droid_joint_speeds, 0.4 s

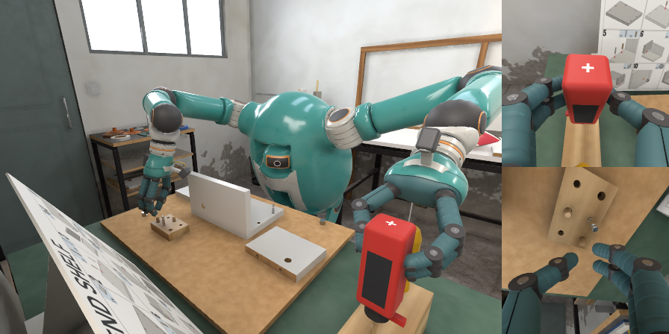R joints 126 40 -87 82 91 -87 42, 590 -42 78, 22 -13 -97, 88 45 14, 16, tips 0 -17 145, 12 16 146, -12 16 146. L joints 86 121 -67 105 -78 21 -81, 584 508 198, 86 -7 -50, -8 -100 0, 36, tips 0 27 145, 12 -26 146, -12 -26 146. Torso joints 390. Base. Camera 874 567 391, -69 -64 -32, -67 74 -3

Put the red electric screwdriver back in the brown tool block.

[0.00, 0.00, 0.00, 0.00, 0.00, 0.00, 0.00, 0.87, 0.000, 0.000, 0.000, 0.000, 0.000, 0.000, 0.000, 0.000, 0.000, -0.05, -0.01, -0.03, 0.02, -0.06, -0.08, 0.05, 0.83, 0.000, 0.039, 0.021, 0.000, -0.028, 0.012, 0.000, -0.029, 0.014, 0.000, 0.000, 0.000, 0.000]
